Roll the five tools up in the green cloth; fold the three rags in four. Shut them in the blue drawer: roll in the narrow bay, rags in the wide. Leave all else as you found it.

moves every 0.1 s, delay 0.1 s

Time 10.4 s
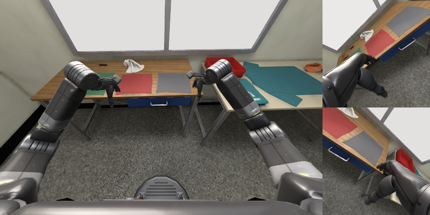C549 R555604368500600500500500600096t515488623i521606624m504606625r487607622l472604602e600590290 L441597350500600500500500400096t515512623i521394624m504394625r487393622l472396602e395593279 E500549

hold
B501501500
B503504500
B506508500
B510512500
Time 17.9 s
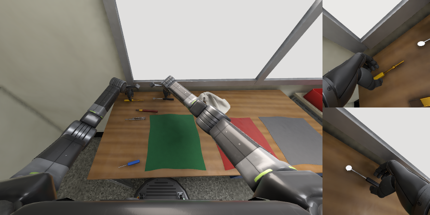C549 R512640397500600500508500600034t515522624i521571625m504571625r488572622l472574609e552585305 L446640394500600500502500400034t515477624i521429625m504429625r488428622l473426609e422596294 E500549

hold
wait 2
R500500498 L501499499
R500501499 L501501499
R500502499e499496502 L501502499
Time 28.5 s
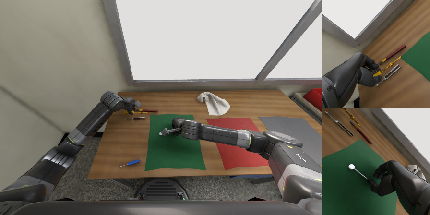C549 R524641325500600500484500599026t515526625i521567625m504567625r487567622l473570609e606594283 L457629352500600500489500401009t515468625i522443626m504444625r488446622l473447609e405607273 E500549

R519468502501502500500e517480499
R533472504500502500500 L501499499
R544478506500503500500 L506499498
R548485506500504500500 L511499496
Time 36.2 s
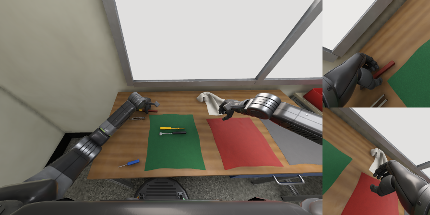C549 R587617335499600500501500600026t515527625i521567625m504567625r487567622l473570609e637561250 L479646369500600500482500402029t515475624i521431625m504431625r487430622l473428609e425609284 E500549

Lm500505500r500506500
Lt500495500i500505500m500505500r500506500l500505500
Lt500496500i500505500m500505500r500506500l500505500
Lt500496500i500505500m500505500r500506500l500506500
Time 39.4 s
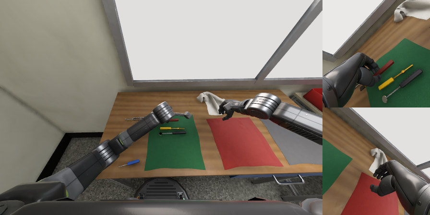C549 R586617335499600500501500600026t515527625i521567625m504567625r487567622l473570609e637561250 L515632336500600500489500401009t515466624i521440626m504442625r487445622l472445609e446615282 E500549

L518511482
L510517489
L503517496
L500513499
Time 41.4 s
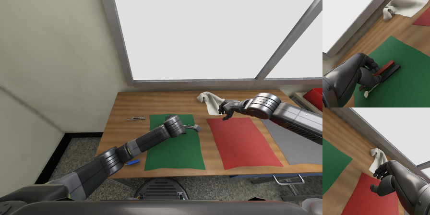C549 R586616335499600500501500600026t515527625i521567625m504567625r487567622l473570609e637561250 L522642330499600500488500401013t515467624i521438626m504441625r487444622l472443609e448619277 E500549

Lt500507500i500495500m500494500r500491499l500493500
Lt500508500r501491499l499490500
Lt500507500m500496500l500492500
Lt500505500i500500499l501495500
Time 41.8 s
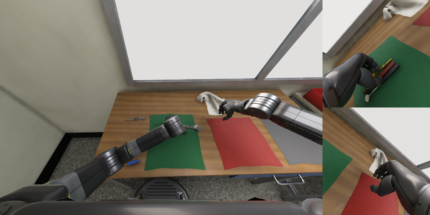C549 R586616335499600500501500600026t515527625i521567625m504567625r487567622l473570609e637561250 L522642330499600500488500401025t515474624i521433626m504434625r488434621l472433610e448619277 E500549

Li500501500
Lt500502501
hold
Lt500501501
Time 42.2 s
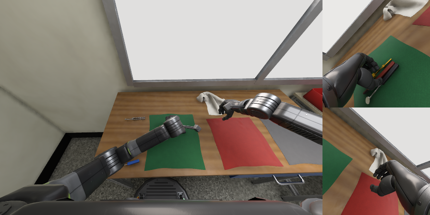C549 R586616335499600500501500600026t515527625i521567625m504567625r487567622l473570609e637561250 L522642330499600500488500401026t515475624i521434626m504434625r488433621l473431610e448619277 E500549

Lt500500501
L499497500
L499492500t500499500
L498485500
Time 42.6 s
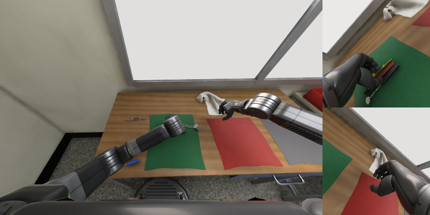C549 R586616335499600500501500600026t515527625i521567625m504567625r487567622l473570609e637561250 L522641330499600500488500401026t515475625i521434626m504434625r488433621l473431610e448618278 E500549

L498476500t500498499
L492474502
L479477507500499500500e489493510
L468484511499498500500e479495507
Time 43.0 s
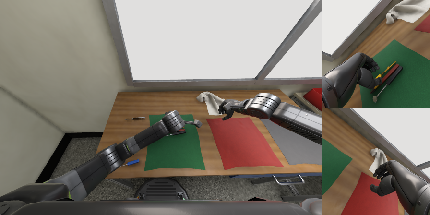C549 R586616335499600500501500600026t515527625i521567625m504567625r487567622l473570609e637561250 L519633330500600501488500401024t515473624i521434626m504434625r488433621l473431610e449617280 E500549

L462491514499497499500e475497503
L461497514500497500500e473499499
L461499513500497500500e472499498
L461499513500497500500
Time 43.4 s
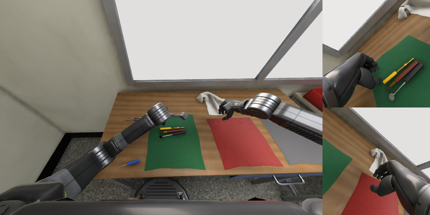C549 R586616335499600500501500600026t515527625i521567625m504567625r487567622l473570609e637561250 L502629337500600500493500400024t515473624i521434626m504434625r488433621l473431610e435615281 E500549

L461498513500497500500
L464498513500497500500
L468499511
L475499508500498500500
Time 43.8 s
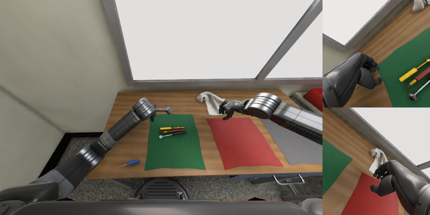C549 R587616335499600500501500600026t515527625i521567625m504567625r487567622l473570609e637561250 L488629342500600500497500400024t515473624i521434626m504434625r488433621l473431610e427614280 E500549

L481499506
L488499504
hold
hold
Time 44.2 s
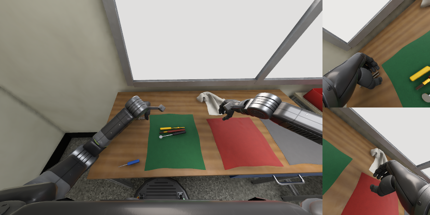C549 R587616335499600500501500600026t515527625i521567625m504567625r487567622l473570609e637561250 L482629344500600500498500400024t515473624i521434626m504434625r488433621l473431610e422613278 E500549

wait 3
Lt500504501i500494501m500503498r500501500
Lt500516502i499481502m501516486r500512493l501505498
Lt500529501i496469500m502523467r501525476l505521488
Lt500531499i495468497m502516461r502526455l507530469
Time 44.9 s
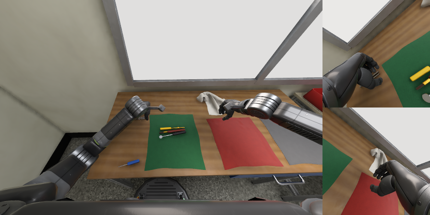C549 R587616335499600500501500600026t515527625i521567625m504567625r487567622l473570609e637561250 L482629344500600500498500400030t515478625i520426627m504440621r488437620l473433609e422613278 E500549

Lt500524497m501506470r502514457l505522459
Lm501500483r500500474l501508465
Lm500500491r500498489l500499482
Lr500499496
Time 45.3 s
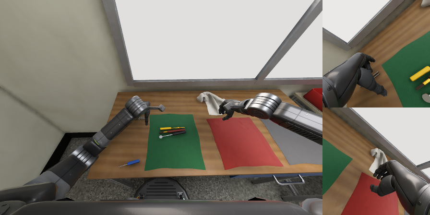C549 R587616335499600500501500600026t515527625i521567625m504567625r487567622l473570609e637561250 L482629344500600500498500400070t515510624i516395624m506456579r490461571l479462567e422613278 E500549

Ll500500498
Lt500497501i499503501
L498499500t500490501i499511501r500500499l500500499
L496500500t500485501i499516500
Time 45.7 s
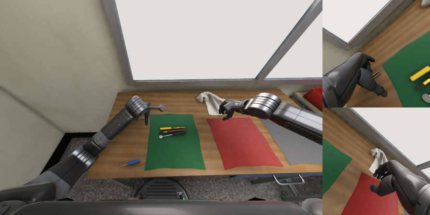C549 R587616335499600500501500600026t515527625i521567625m504567625r487567622l473570609e637561250 L482629344500600500498500400069t515510624i515396624m506456575r490460567l478461560e422613278 E500549

L494500501500499500500t500488499i500513497
L493501502t500491494i500511489
L491501503500499500500t500490488i501512483
L489502503500499500500t501489484i502510486
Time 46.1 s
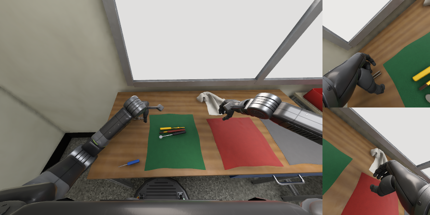C549 R587616335499600500501500600026t515527625i521567625m504567625r487567622l473570609e637561250 L479629345500600500499500400039t515492619i515419614m506456575r490460566l478461560e420613278 E500549

L488502504t501490487i502509493
L487502504500499500500t501489493i501508499
L487502504t501490498i500505500
L488502504500498500500t500496499i500504500
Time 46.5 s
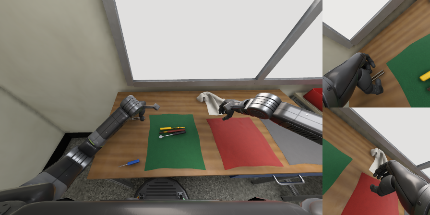C549 R587616335499600500501500600026t515527625i521567625m504567625r487567622l473570609e637561250 L474630347500600500501500400020t517478606i517430608m506456575r490460566l478461560e417613277 E500549

L488502504t500499500
L488502504
L488502504500499499500t501498500
L487502504t500499499i500502499m500500499l501500499
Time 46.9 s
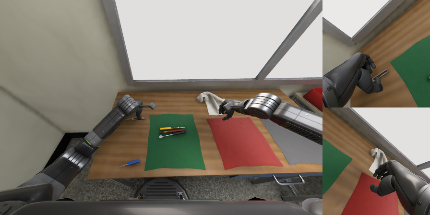C549 R587616335499600500501500600026t515527625i521567625m504567625r487567622l473570609e637561250 L470632349500600500502500400018t517477606i517431608m506456574r490460566l478461560e415612276 E500549

L487502504501498500500t500496499i501505499m500500497r500499498l501500498e491496498
L488502504t500499500i500499500m501500500r500499500l501500500
L488503504500498500500m500500501r500500501l500500501
L488505503i499497501l500500501
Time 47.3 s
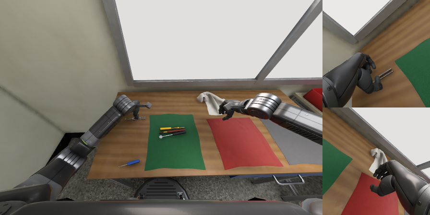C549 R587616335499600500501500600026t515527625i521567625m504567625r487567622l473570609e637561250 L464633351500600500505500400015t517474606i517432607m506456574r490459566l479461559e412611274 E500549

L490505503500499500500
L490506503
L492508502
L495511501
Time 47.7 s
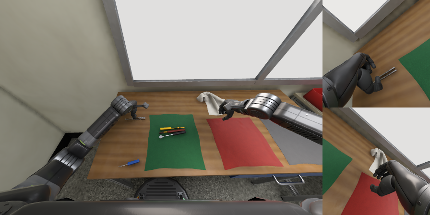C549 R587616335499600500501500600026t515527625i521567625m504567625r487567622l473570609e637561250 L461636352500600500506500400016t517474606i517431608m506456574r490460566l479461560e410611273 E500549

L497511500
L499509500
L499506500
L499504500
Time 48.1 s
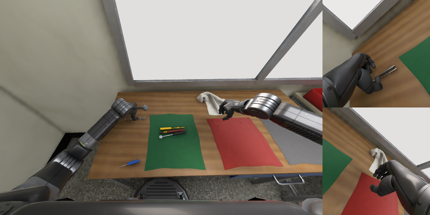C549 R587616335499600500501500600026t515527625i521567625m504567625r487567622l473570609e637561250 L460640352500600500506500400016t517474606i517431608m506456574r490460566l479461560e410612272 E500549

L499503499
L499501499
hold
hold
L499502500
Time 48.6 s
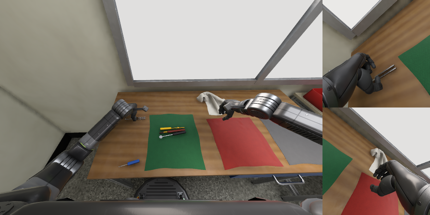C549 R587616335499600500501500600026t515527625i521567625m504567625r487567622l473570609e637561250 L460641352500600500506500400016t517474606i517431608m506456574r490460566l479461560e410613271 E500549

L499505500501500500500
L499508499502500500500
L499510499502500500500
L499512499502500500500
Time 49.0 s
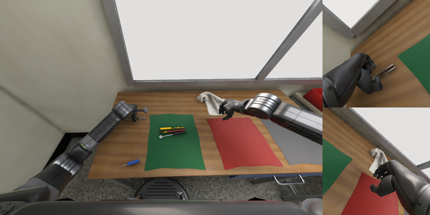C549 R587616335499600500501500600026t515527625i521567625m504567625r487567622l473570609e637561250 L460645352500600502506502400016t517474606i517431608m506456574r490460566l479461560e410614269 E500549

L499512500502500500500
L499510499502500500500
L499506500
L499503500
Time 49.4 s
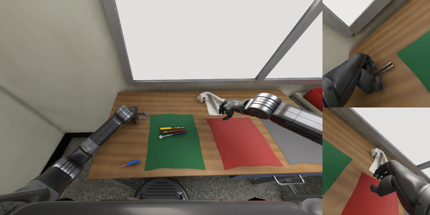C549 R587616335499600500501500600026t515527625i521567625m504567625r487567622l473570609e637561250 L460649353500600504506504400016t517474606i517431608m506456574r490460566l479461560e410615267 E500549

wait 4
L499500499
hold
L499501500
L499501500
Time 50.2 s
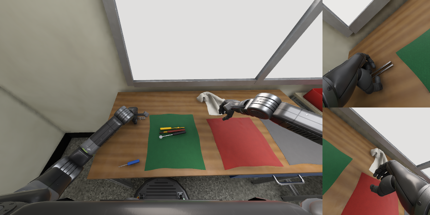C549 R587616335499600500501500600026t515527625i521567625m504567625r487567622l473570609e637561250 L460650353500600504506504400016t517474606i517431608m506456574r490460566l479461560e410615267 E500549

hold
hold
L499500500
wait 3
Lt501495500i501505500
hold
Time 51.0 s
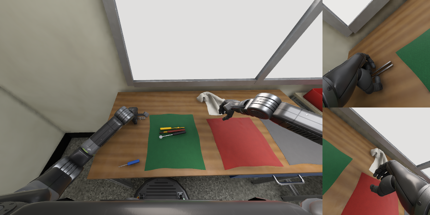C549 R587616335499600500501500600026t515527625i521567625m504567625r487567622l473570609e637561250 L460650353500600504506504400016t517474606i517431608m506456574r490460566l479461560e410615267 E500549

Li501505500
Lt500498500i500505500
Li500505500
Lt500499500i501505500
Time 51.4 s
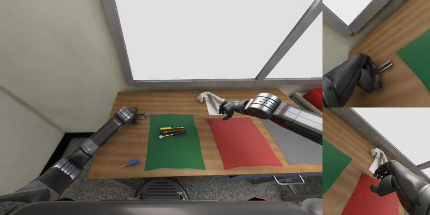C549 R587616335499600500501500600026t515527625i521567625m504567625r487567622l473570609e637561250 L460650353500600504506504400007t518469606i518438608m506456574r490460566l479461560e410615267 E500549

Lt500497500i501505500
L499500499i500501499
Lt500499499i500502498r500500499l500500499
L499501499t500497498i500504497m500500497r500500497l500500497
L499501500l501500497
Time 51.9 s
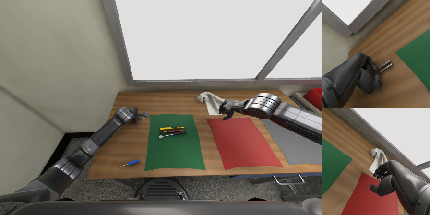C549 R587616335499600500501500600026t515527625i521567625m504567625r487567622l473570609e637561250 L460650353500600504506504400005t518468606i518440608m506456574r490460566l479461560e410615267 E500549

Lt500496498i501505498m500500497r500500497
L500501500m500500497r500500497l501499497
Lm500500497
Lm500500497r500500497l500500498
Lm500500497r500500497l500500498
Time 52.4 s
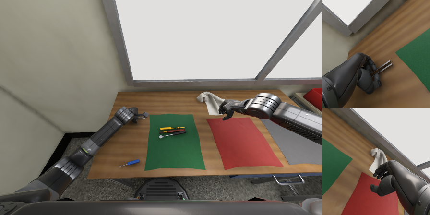C549 R587616335499600501501500600026t515527625i521567625m504567625r487567622l473570609e637561250 L460650353500600504506504400004t518467606i518440608m506456569r490460561l479460555e410615267 E500549

hold
Lm500500497r500499497l500499498
L499500500
hold
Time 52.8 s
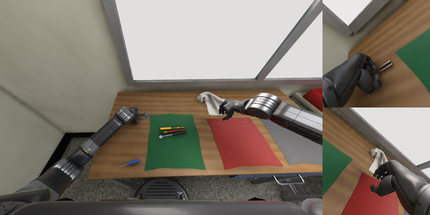C549 R587616335499600500501500600026t515527625i521567625m504567625r487567622l473570609e637561250 L460650353500600504506504400004t518467606i518440608m506456565r490459558l479460552e410615267 E500549

L499501500m500499498r500499499l500499499
hold
hold
Lr499499499
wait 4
L499498500
L499494500
L499491500
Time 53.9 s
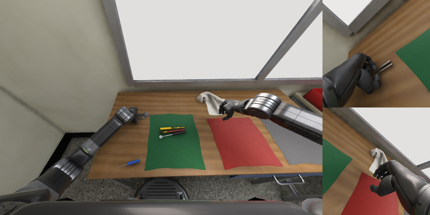C549 R587616335499600500501500600026t515527625i521567625m504567625r487567622l473570609e637561250 L460650353500600504506504400004t518467606i518440608m506455563r490458556l478458551e410615267 E500549

L499490499
L499489499
L499487500
L500483500
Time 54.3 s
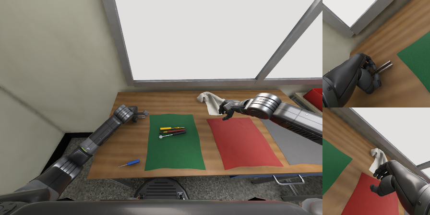C549 R587616335499600500501500600026t515527625i521567625m504567625r487567622l473570609e637561250 L460646352500600504506504400004t518467606i518440608m506455563r490458556l478458551e410615267 E500549

L502478500
L509478496
L518481493
L525488490500499500500
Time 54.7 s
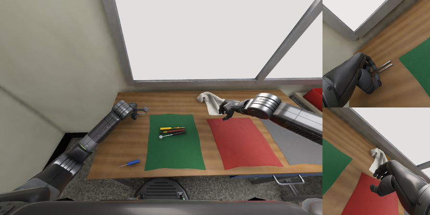C549 R587616335499600500501500600026t515527625i521567625m504567625r487567622l473570609e637561250 L463638352500600504506504400004t518467606i518440608m506455563r490458556l478458551e412614271 E500549

L530495489
L531499488
L531499488
L531500488
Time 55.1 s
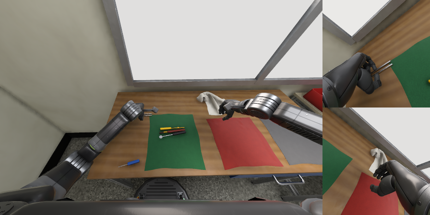C549 R587616335499600500501500600026t515527625i521567625m504567625r487567622l473570609e637561250 L475636347500600504507504400004t518467606i518440608m506455563r490458556l478458551e421617273 E500549

L531500488e522504506
L530499488500499500500e522503506
L530499488e524503505
L531500488e526503503
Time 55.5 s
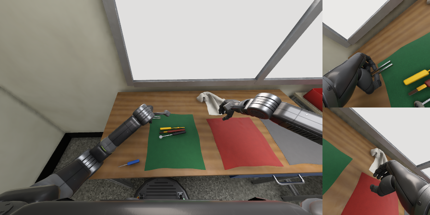C549 R587616335499600500501500600026t515527625i521567625m504567625r487567622l473570609e637561250 L489636342500600505508505400004t518467606i518440608m506455563r490458556l478458551e430618275 E500549

L532500488e526502503
L531499488
L530499489500499500500
L531500488
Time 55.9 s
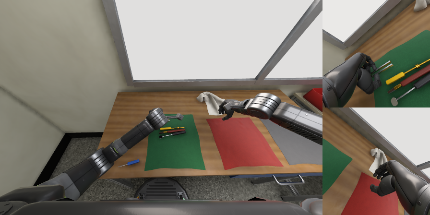C549 R586616335499600500501500600026t515527625i521567625m504567625r487567622l473570609e637561250 L501636338500600505508505400004t518467606i518440608m506455563r490458556l478458551e438619276 E500549

L531500488
L530501488
L528504489e520496505
L520511492e508494508
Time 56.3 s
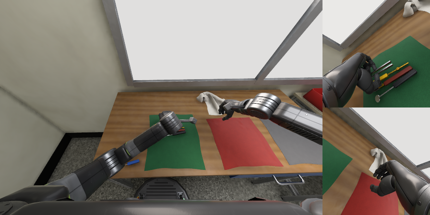C549 R586617335499600500501500600026t515527625i521567625m504567625r487567622l473570609e637561250 L516637332499600504509504400004t518467606i518440608m506455563r490458556l478458551e452619277 E500549

L509516497e501498503
L502516499e499502498
L499512499e499502497
L499506499
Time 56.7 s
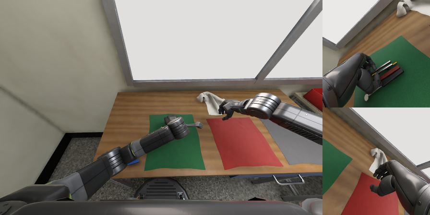C549 R586616335499600500501500600026t515527625i521567625m504567625r487567622l473570609e637561250 L520643331499600504509504400004t518467606i518440608m506455563r490458556l478458551e451619277 E500549

hold
hold
hold
L499502500500499499500
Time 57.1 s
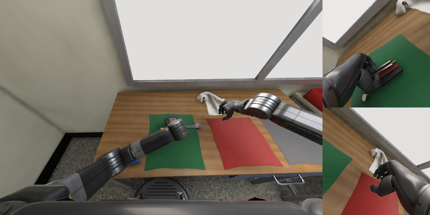C549 R586617335499600500501500600026t515527625i521567625m504567625r487567622l473570609e637561250 L520644331499600504509504400004t518467606i518440608m506455563r490458556l478458551e451619276 E500549

L499505500
hold
hold
hold
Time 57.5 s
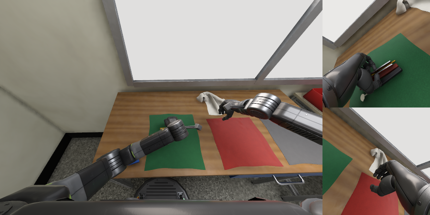C549 R586617335499600500501500600026t515527625i521567625m504567625r487567622l473570609e637561250 L521646331500600504509504401004t518467606i518440608m506455563r490458556l478458551e451619276 E500549

Lt500499499i500503499
Lt500501500i500501500
Li500499500
Lt500502500i500498500
Lt500502500i500497499
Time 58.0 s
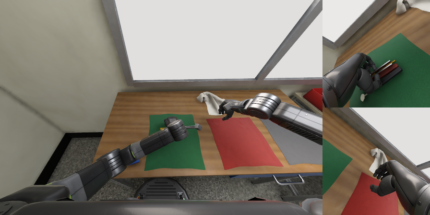C549 R586617335499600500501500600026t515527625i521567625m504567625r487567622l473570609e637561250 L521646331500600504509504401006t518468606i518440609m506455563r490458556l478458551e451619276 E500549

Lt500503500i500497500
Lt499505501i499494500m500501504r500500503l500501501
Lt499503500m500502507r500501504l501502505
Lt500502500m500501509r500502507l500501504
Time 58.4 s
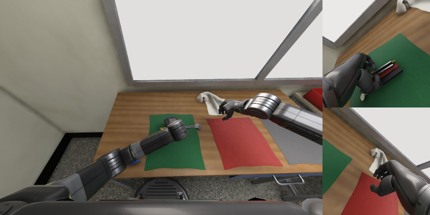C549 R586617335499600500501500600026t515527625i521567625m504567625r487567622l473570609e637561250 L520646331500600504509504401011t517472606i518435608m506456564r490458556l478459551e451619276 E500549

Ll500501503
Lm500499504r500500504l500500502
Lr500500502
Lm500500502r500500502l501500502
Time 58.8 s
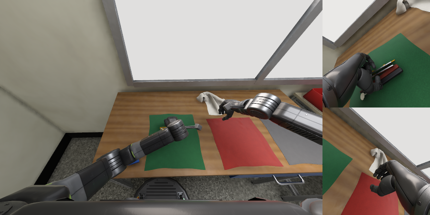C549 R586617335499600500501500600026t515527625i521567625m504567625r487567622l473570609e637561250 L521646331500600504509504401014t517474606i517432608m506457573r490460563l478460556e451619276 E500549

Lr500500502
Ll500500502
hold
L499496500l500500501
